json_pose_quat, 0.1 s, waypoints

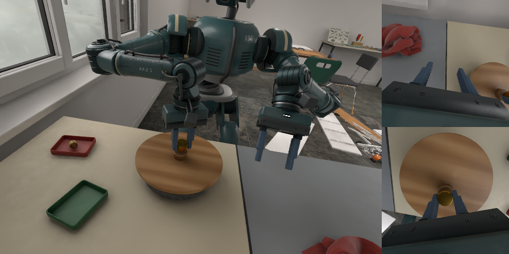R 468 -190 111, 0 1 -100, 26 -96 -1, 33. L 585 17 166, 57 -22 -79, -36 -93 -1, 60. Base. Camera 914 -251 460, -83 15 -54, 10 99 12
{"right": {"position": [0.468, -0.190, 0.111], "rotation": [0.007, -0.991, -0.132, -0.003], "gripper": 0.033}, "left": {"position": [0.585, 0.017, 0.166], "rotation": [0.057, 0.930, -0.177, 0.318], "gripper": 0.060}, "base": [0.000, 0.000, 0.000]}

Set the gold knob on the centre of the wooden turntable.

{"right": {"position": [0.470, -0.192, 0.107], "rotation": [0.003, -0.992, -0.126, -0.005], "gripper": 0.000}, "left": {"position": [0.585, 0.017, 0.165], "rotation": [0.056, 0.929, -0.180, 0.319]}}
